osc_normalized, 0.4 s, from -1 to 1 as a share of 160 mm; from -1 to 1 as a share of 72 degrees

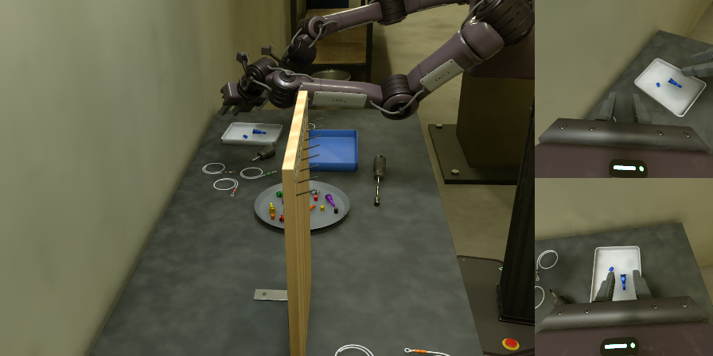R 721 22 104, 63 7 -77, 12 -99 0, 32. L 758 189 145, 62 -40 -68, -70 -67 -25, 28. Base. Camera 210 1583 737, 27 -84 -48, -96 -28 -5

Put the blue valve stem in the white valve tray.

[-0.145, -0.059, 0.176, 0.000, 0.000, 0.000, 0.43, -0.001, -0.002, 0.001, 0.000, 0.000, 0.000, 0.49, 0.000, 0.000, 0.000]
